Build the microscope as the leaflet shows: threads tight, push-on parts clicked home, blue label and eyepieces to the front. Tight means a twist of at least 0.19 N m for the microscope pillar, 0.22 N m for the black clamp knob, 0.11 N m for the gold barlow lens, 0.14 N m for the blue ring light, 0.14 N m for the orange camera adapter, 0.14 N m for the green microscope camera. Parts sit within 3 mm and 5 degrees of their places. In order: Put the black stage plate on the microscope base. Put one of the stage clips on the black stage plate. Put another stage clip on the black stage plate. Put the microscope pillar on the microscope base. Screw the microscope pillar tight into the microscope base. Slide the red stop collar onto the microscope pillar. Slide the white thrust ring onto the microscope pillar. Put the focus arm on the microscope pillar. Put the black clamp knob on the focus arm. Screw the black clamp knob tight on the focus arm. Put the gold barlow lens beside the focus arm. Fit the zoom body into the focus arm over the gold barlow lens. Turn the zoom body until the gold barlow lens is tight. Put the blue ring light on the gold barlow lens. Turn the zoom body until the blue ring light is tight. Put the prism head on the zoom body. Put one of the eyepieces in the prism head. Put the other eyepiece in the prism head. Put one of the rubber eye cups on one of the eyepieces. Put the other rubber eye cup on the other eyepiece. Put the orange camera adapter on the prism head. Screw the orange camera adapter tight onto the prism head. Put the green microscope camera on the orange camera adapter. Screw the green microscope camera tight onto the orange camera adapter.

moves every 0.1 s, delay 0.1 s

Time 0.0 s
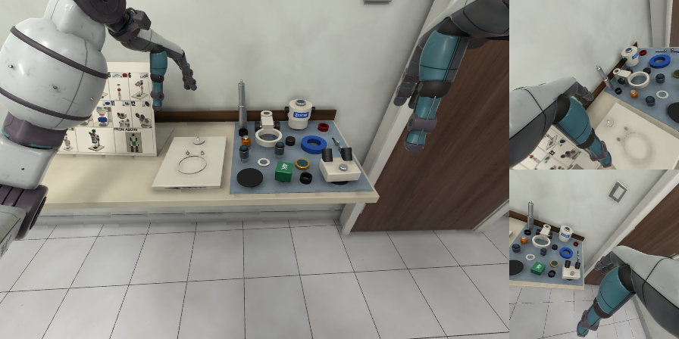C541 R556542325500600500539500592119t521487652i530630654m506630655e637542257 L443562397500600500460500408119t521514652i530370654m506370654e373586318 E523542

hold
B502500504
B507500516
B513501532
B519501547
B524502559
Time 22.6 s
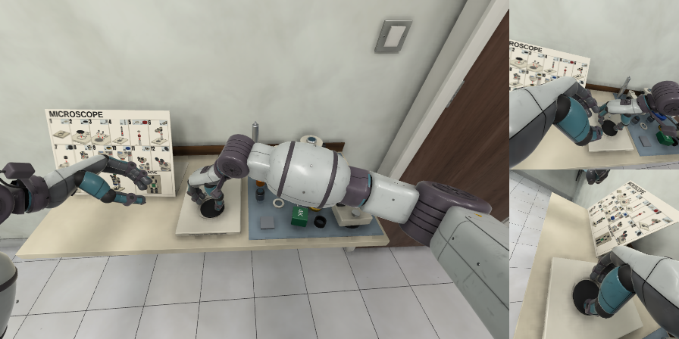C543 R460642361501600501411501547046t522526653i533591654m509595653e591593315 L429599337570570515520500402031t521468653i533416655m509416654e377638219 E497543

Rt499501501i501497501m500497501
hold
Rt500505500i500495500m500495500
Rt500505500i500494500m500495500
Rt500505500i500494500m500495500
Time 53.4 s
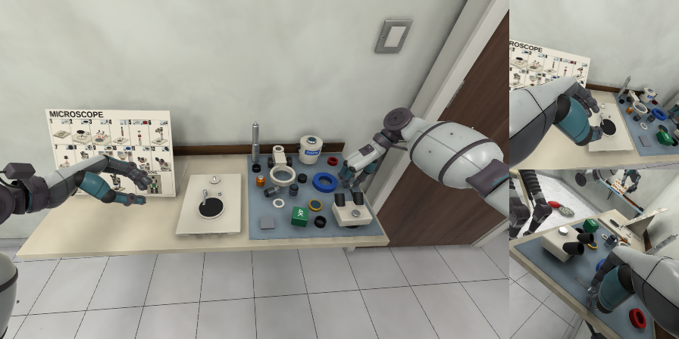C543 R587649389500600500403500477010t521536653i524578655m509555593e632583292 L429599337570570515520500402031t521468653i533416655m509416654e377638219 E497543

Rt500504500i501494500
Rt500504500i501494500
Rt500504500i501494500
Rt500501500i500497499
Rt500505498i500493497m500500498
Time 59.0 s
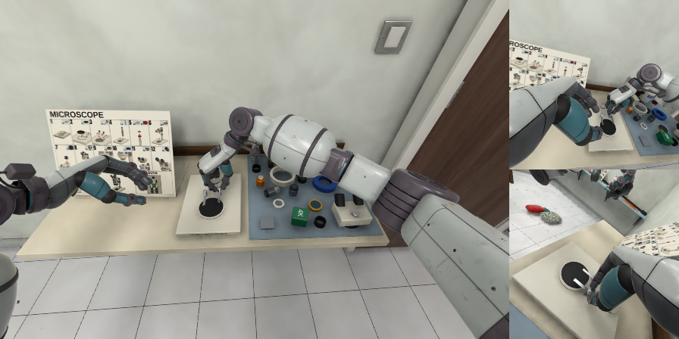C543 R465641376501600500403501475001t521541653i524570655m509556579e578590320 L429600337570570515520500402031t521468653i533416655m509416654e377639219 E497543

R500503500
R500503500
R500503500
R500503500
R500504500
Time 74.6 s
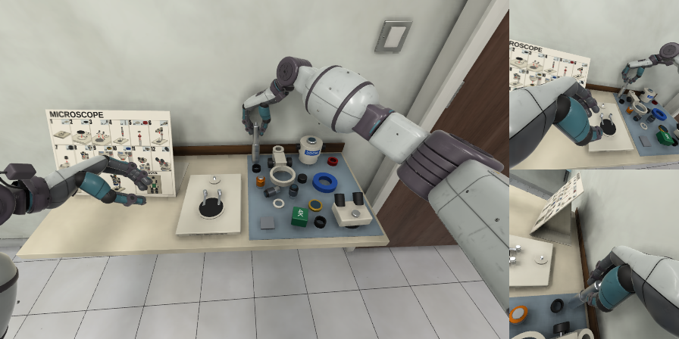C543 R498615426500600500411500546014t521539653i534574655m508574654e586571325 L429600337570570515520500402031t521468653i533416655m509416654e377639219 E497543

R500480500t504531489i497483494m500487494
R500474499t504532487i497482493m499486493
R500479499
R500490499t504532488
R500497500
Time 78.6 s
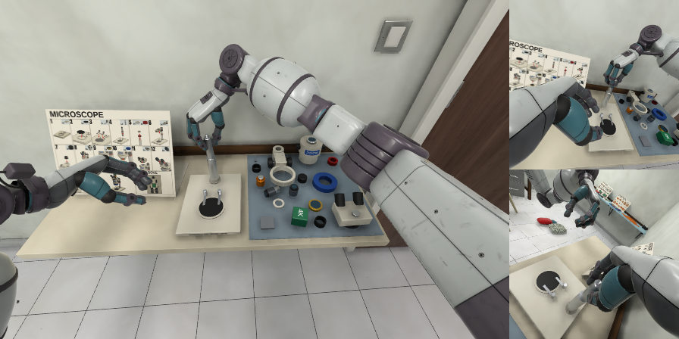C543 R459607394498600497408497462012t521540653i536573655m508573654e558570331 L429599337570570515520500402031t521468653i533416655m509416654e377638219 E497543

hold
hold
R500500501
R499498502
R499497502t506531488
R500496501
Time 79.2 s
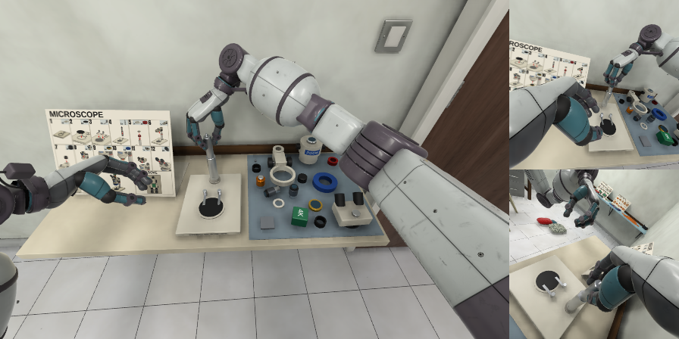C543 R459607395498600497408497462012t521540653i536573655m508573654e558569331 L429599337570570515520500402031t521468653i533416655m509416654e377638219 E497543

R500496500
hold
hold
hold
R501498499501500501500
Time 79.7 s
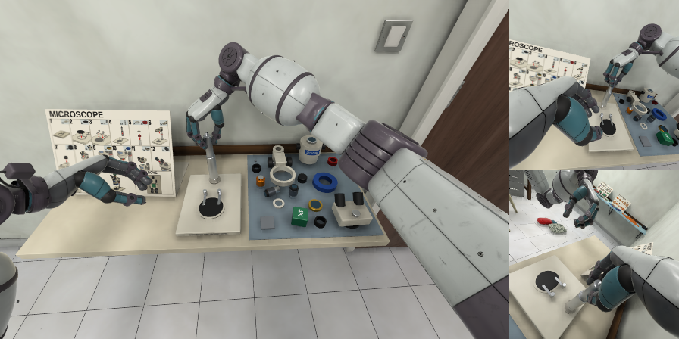C543 R459606395498600497408497462012t522540653i536573655m508573654e557569331 L429599337570570515520500402031t521468653i533416655m509416654e377638219 E497543

R501498498502500501500
R501500498i494480492m500488495
R500501499
R500502500
R500502500
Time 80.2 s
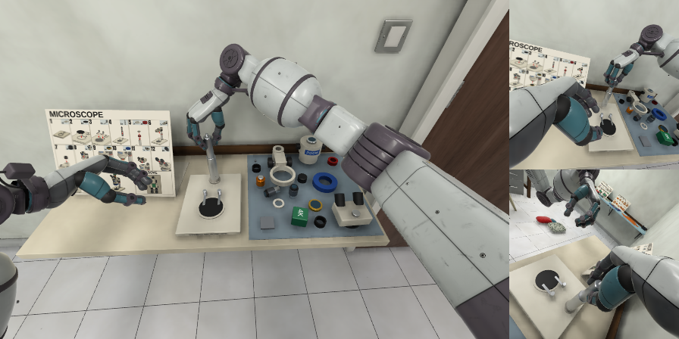C543 R459607395497600499408497462013t522540653i533574655m509573654e559570331 L429599337570570515520500402031t521468653i533416655m509416654e377638219 E497543

hold
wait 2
R499500501
R498497502
hold
R499496500
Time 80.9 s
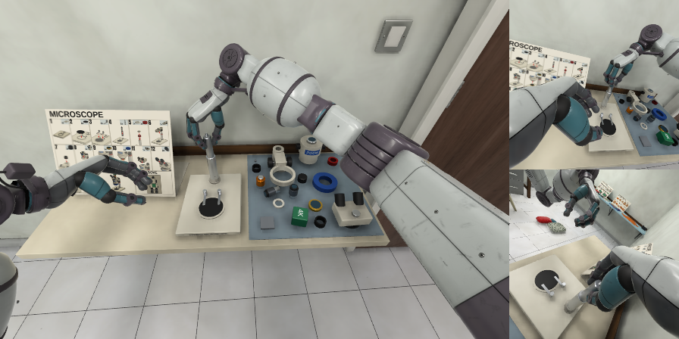C543 R459606395497600499408497462013t523540653i533575655m509573654e558570331 L429599337570570515520500402031t521468653i533416655m509416654e377638219 E497543

hold
hold
Rt503531487
hold
hold
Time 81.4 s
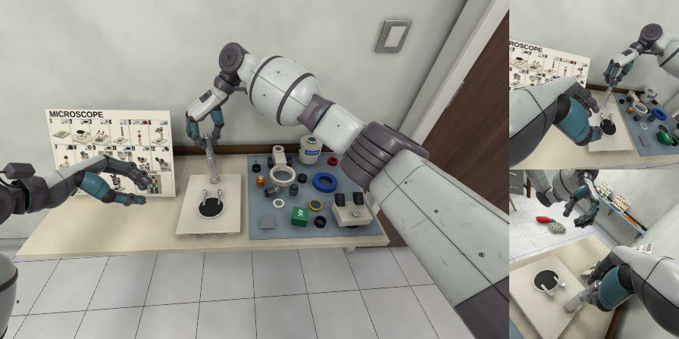C543 R459606395497600499408497462013t523540653i533575655m509573654e558569331 L429599337570570515520500402031t521468653i533416655m509416654e377638219 E497543

R502498499501500500500
R503499498501500501500
R502500498501500501500
R500501499
R499502500
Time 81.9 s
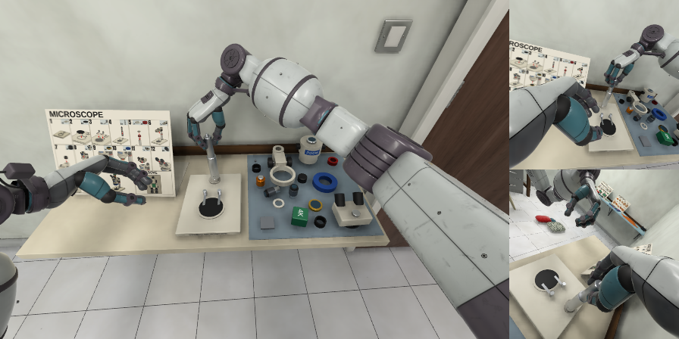C543 R460606394496600500408496462013t522540653i533575655m509573654e560571330 L429599337570570515520500402031t521468653i533416655m509416654e377638219 E497543

R500502500
hold
R500502500
hold
hold
R499500499
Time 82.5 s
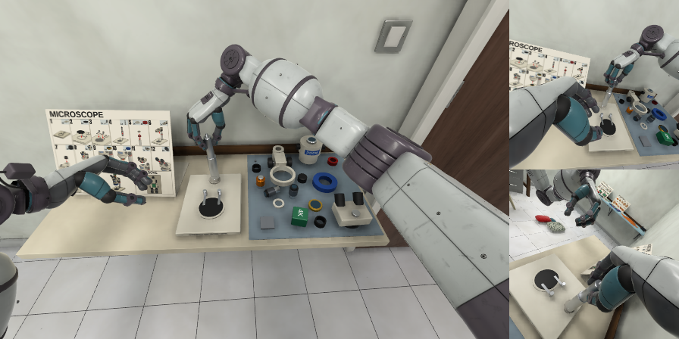C543 R459607395496600500408496462013t522540653i533575655m509573654e560571330 L429599337570570515520500402031t521468653i533416655m509416654e377638219 E497543

R499497499e501496501
R499496499t502531488e501495501
R499496499
R499497499
hold
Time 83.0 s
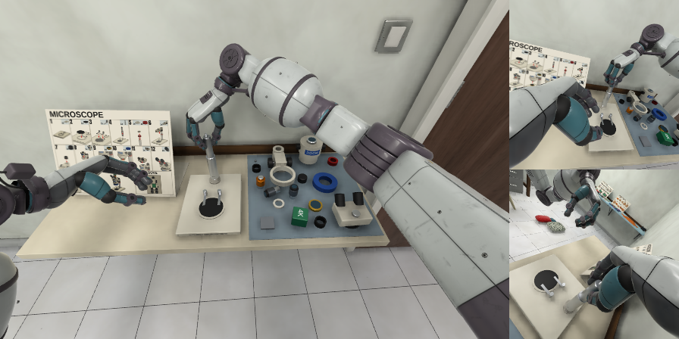C543 R459606394496600500408496462013t522540653i533574655m509573654e560570330 L429600337570570515520500402031t521468653i533416655m509416654e377638219 E497543

hold
hold
R501498500499500501500
R502499501499500502500
R502500501
R501501501
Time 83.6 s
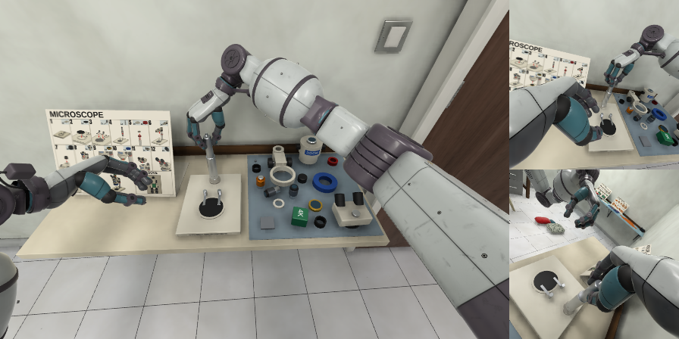C543 R459606394494600499408494462013t522540653i533574655m509573654e560570330 L429600337570570515520500402031t521468653i533416655m509416654e377638219 E497543

R500502500
R500502500
hold
R500499500
hold
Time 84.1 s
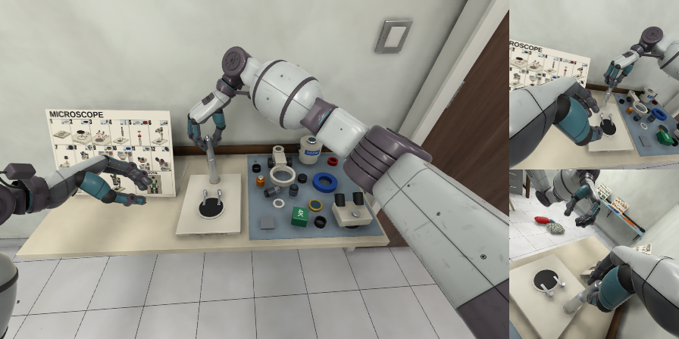C543 R459608395494600499408494462013t522540653i533574655m509573654e560571330 L429600337570570515520500402031t521468653i533416655m509416654e377638219 E497543

hold
R500499499
R500500499
R500501500
R500501500
hold
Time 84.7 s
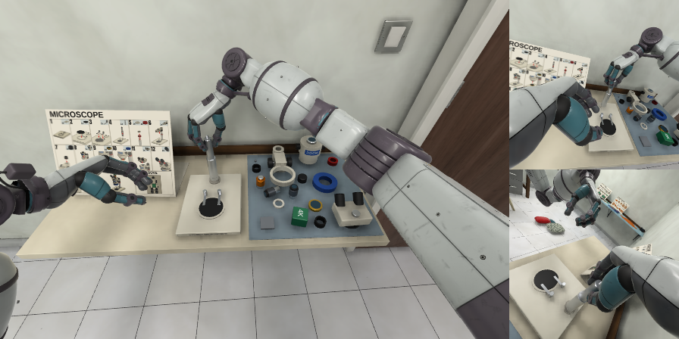C543 R459608395494600499408494462013t522540653i533574655m509573654e560572330 L429600337570570515520500402031t521468653i533416655m509416654e377638219 E497543

hold
R500501500500506500500t501529489i497481492m500489494
R500501500500514500500t501526491i497482493m500490495
R501501500500526500500t501524492i497483494m500491496
R501501500500537500500t501522493i497484494m500492496e540509492
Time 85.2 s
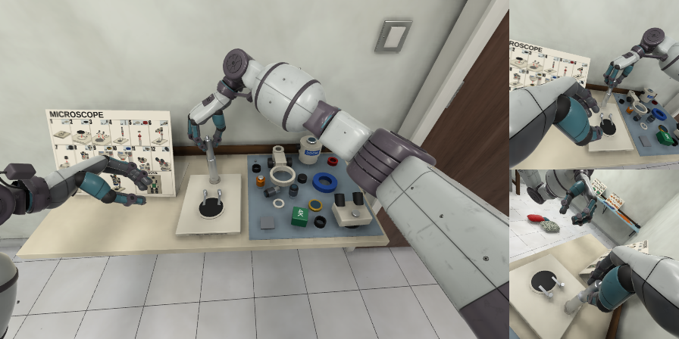C543 R459608395494600500405494471013t521540653i534574655m509573654e564573330 L429600337570570515520500402031t521468653i533416655m509416654e377639219 E497543

R501502500500541500500t501521493i497485494
R501502500501540501500t501521494m500493497e531510490
R501502501501538501500t502520494i497486495
R501502501501538501500
R500502501501539500500
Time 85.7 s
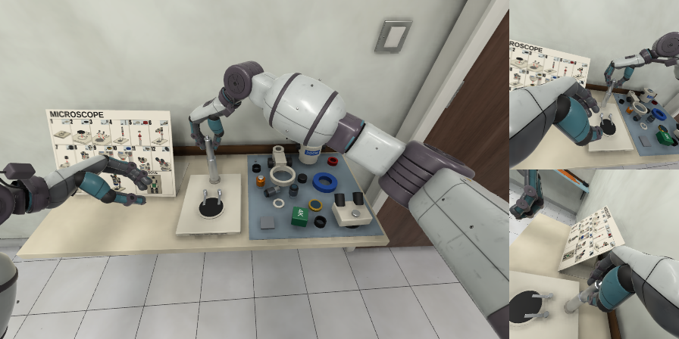C543 R459608394496600503408495540014t520540653i534574655m509574654e580577326 L429599337570570515520500402031t521468653i533416655m509416654e377639219 E497543

R500502501501540500500
R500502501501542500500
R500503501501545499500
R500503501501548499500t503519494
R500502501501550499500e455504506
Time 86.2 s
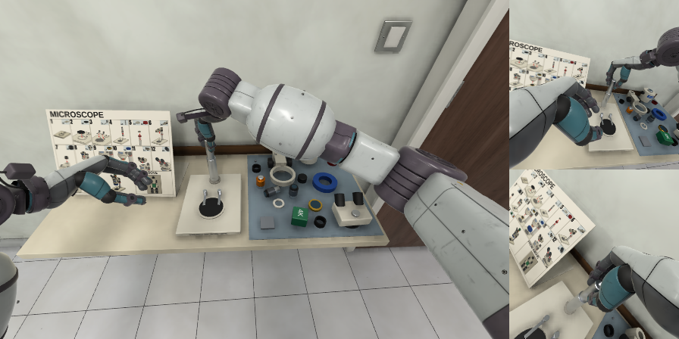C543 R459608394498600505462494592014t520539653i534574655m509574654e575580326 L429599337570570515520500402031t521468653i533416655m509416654e377639219 E497543

R500502501500550498500
R500502500500550498500e445492507
R499502500500550498500e450470511
R500501500500542497500e459460512
R501501500500523497500e476473507
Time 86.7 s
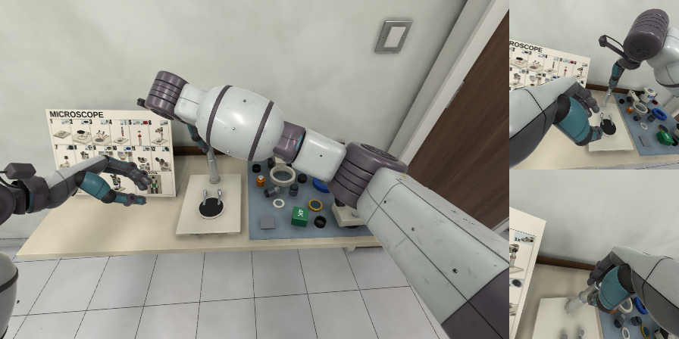C543 R459608394501600504551496586014t520539653i534573655m509574654e551576329 L429600337569570515520500402031t521468653i533416655m509416654e377638219 E497543

R501501500500508498500
Rt505520494
hold
hold
R501501500500498499500t503517495i497488496m499494498e504494502
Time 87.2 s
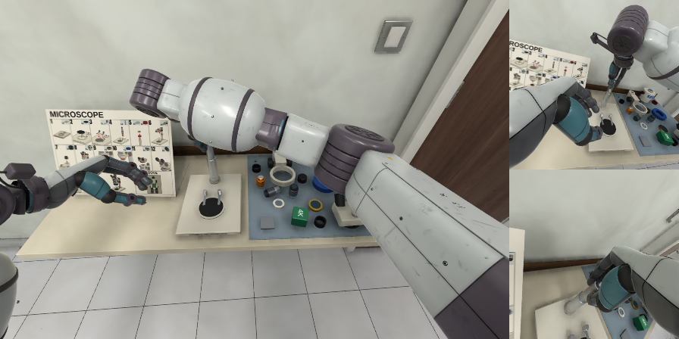C543 R459608394504600504568494573014t521539653i534573655m509573654e544570331 L429600337570570515520500402031t521468653i533416655m509416654e377639219 E497543

R501502500499495499500t501507498i499495498m500498499e508492502
R501502500499490500500t500499500i501500500m501500500
R502502500499483500500i500501500m501501500e522496501
R502502501499469500500t500499500m500501500
R501502502499456501500i499501500m500502500e553494499
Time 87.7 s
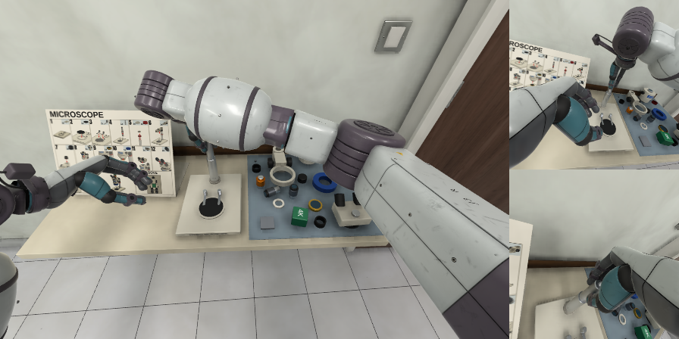C543 R459609394504600504556494583017t521537653i535575655m510574654e550567332 L429600337570570515520500402031t521468653i533416655m509416654e377639219 E497543

R502501501498449501500t500499500i500502500m500503500
R502499500498448501500t499499500i500503500m500503500e555495494
R502499501498450502500
R501499501498452502500e539498492
R501499501498455502500i500502500m500501500
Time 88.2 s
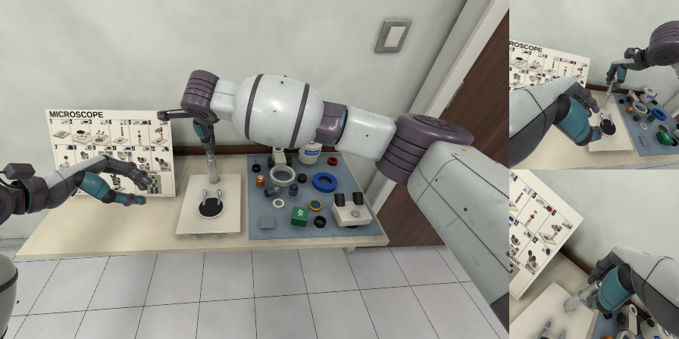C543 R459609394502600504472497596022t521535653i534578655m509578654e575564330 L429599337570570515520500402031t521468653i533416655m509416654e377638219 E497543

R500498501499459502500t501501500m500501500
R500499501499462502500t501502500
R500499501499463501500e501499500
R500499501498464500500
R499499501498464500500
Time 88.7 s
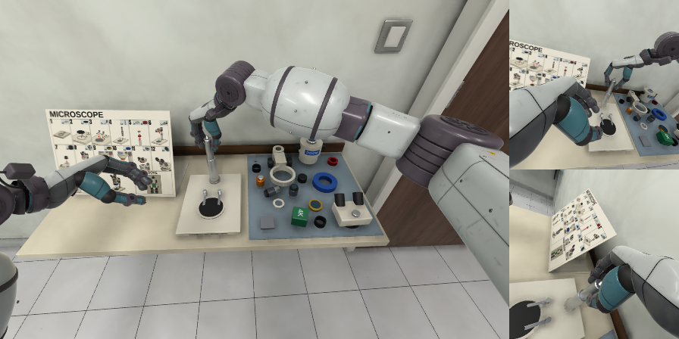C543 R459609394499600502414498551022t521536653i534580655m509579655e583563328 L429599337570570515520500402031t521468653i533416655m509416654e377638219 E497543

R499499501499463500500
R499499500499462500500
R499499500499459500500
R498499500499455499500e448491509
R497499500499460499500
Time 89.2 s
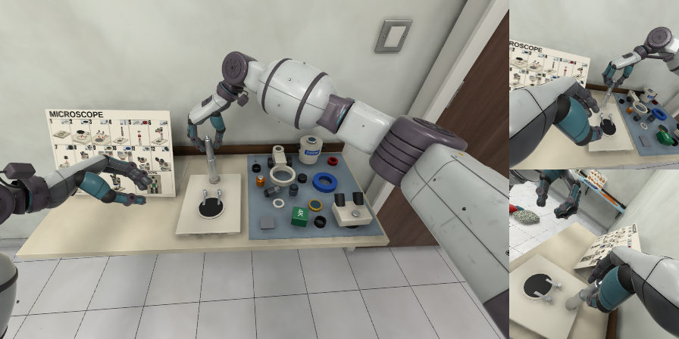C543 R460609394499600501401499484022t521537653i534580655m509579655e569566331 L429599337569570515520500402031t521468653i533416655m509416654e377638219 E497543

R497498500499477499500e467486505
R499499499500492499500
hold
R501499500
hold
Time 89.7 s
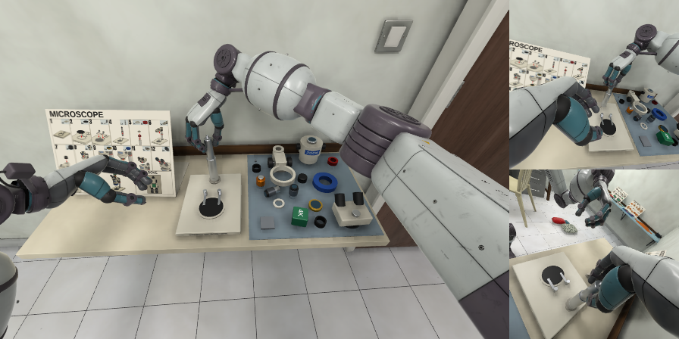C543 R459609394500600501414500449023t521536653i534580655m509579655e556561333 L429599337570570515520500402031t521468653i533416655m509416654e377638219 E497543

hold
hold
Rt500502500i500497500m500499500
R500500500500502500500t500505500i500494500m500495500
R500500500500503500500t500505500i500493500
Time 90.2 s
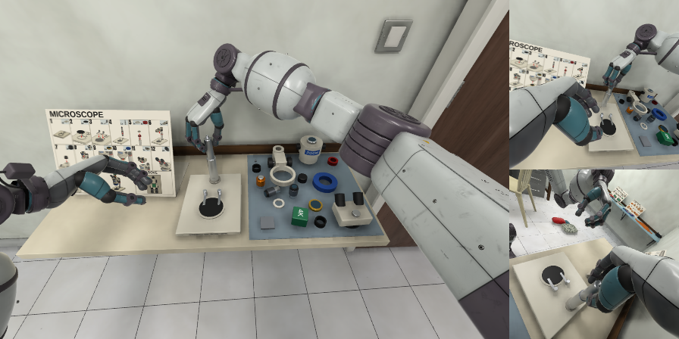C543 R459608395500600501414500449022t522537653i534579655m509579655e556561333 L429599337570570515520500402031t521468653i533416655m509416654e377638219 E497543

R500500500500505500500t500500499i499498500m500495500
R500501500500512500500t500506498i499496498m499498498e516500499
R501501500500519500500t501514496i498493497m499496497
R501500500500529501500t503521494i498490497m499494497
R501500500500538501500t504521493i498489496m500493497
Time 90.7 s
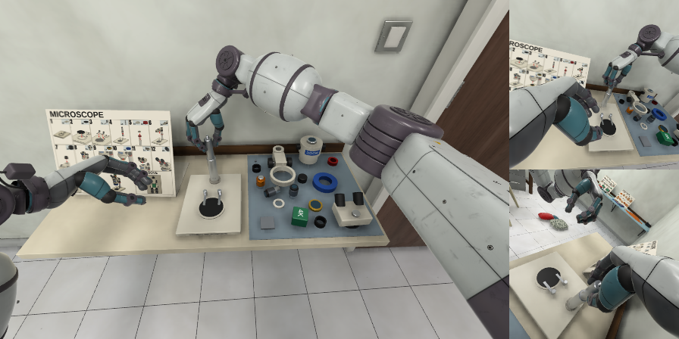C543 R459609394501600500406501465016t520539653i534575655m509575654e562562332 L429600337570570515520500402031t521468653i533416655m509416654e377639219 E497543

R501500500500540501500t504520494e541496494
R500500500501538501500
R500500500501536501500
R500500500501536501500e517497496
R500500500501536501500
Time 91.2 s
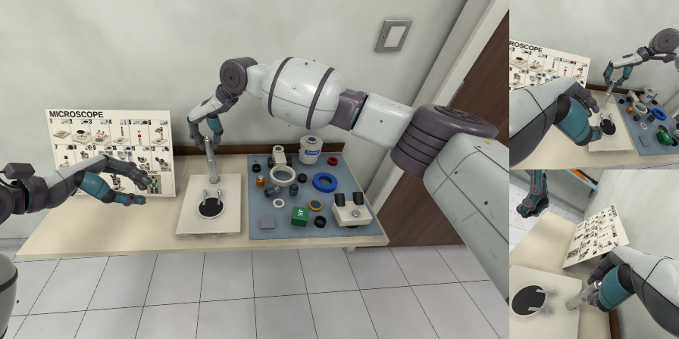C543 R459609394501600500406501533014t520540653i534575655m509574654e580559330 L429599337570570515520500402031t521468653i533416655m509416654e377638219 E497543

R499500501501537501500
R499500501501538500500
R499500501501539500500
R499500501500543499500e480498505
R499500500500547499500
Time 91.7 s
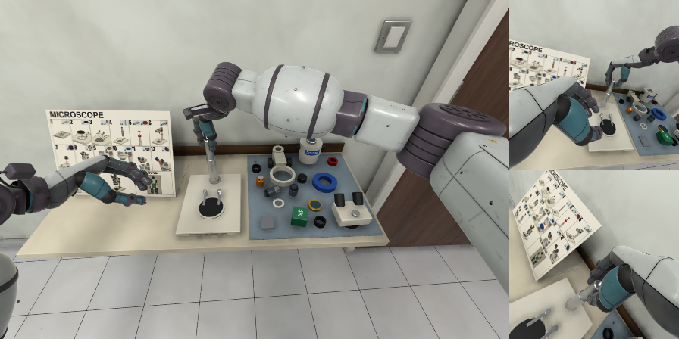C543 R459609394499600500449500586014t520540653i534575655m509574653e581559330 L429600337570570515520500402031t521468653i533416655m509416654e377639219 E497543

R499500500501550499500e458499508
R499500500501551499500
R498500500500550498500e445502506
R498500500500550498500e444490505
R498500500500539498500e454476505
